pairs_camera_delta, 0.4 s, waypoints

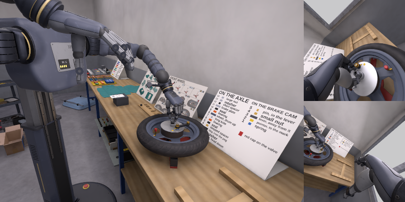R -110 -69 380, 23 89 39, 93 -32 18, 96, tips 15 -11 124, 21 103 125, 4 105 126, -13 105 122, -28 103 103. L 107 85 838, 1 95 31, -61 -24 76, 12, tips 15 -28 124, 16 -66 126, 7 -43 74, -10 -40 66, -22 -39 60. Base. Camera 523, 2 -94 -34

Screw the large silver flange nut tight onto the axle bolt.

R: position x=+0 y=+0 z=+1 thumb thumb_x=+0 thumb_y=+0 thumb_z=+0 index index_x=+0 index_y=+2 index_z=+0 middle middle_x=+1 middle_y=+0 middle_z=+0 ring ring_x=+0 ring_y=+1 ring_z=+0 little little_x=+0 little_y=+0 little_z=+0 | L: position x=+1 y=+0 z=+0 rotation rx=+0.7 ry=-33.4 rz=-12.0 grip=+1 thumb thumb_x=+0 thumb_y=+0 thumb_z=+0 index index_x=+0 index_y=+0 index_z=+0 middle middle_x=+0 middle_y=-1 middle_z=+0 ring ring_x=+0 ring_y=+0 ring_z=+0 little little_x=+0 little_y=-1 little_z=+0 | base forward=+0 left=+0 turn_left=+0.0
